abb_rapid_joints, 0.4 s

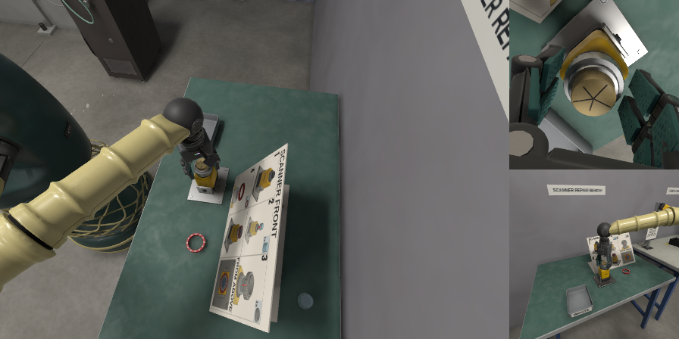R joints 137 46 51 108 118 79 121, 686 -242 140, 1 0 -100, -95 -31 -1, 66. Torso joints 431. Camera 792 -606 813, 7 44 -89, 99 -12 2
MoveAbsJ [136.7,46.3,51.2,108.5,118.4,79.5,120.7], vmax, fine, tool0;
g_MoveTo 66.1;
Set_torso [430.9];

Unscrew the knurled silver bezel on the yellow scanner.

MoveAbsJ [141.0,43.4,44.8,108.3,121.8,75.6,159.6], vmax, fine, tool0;
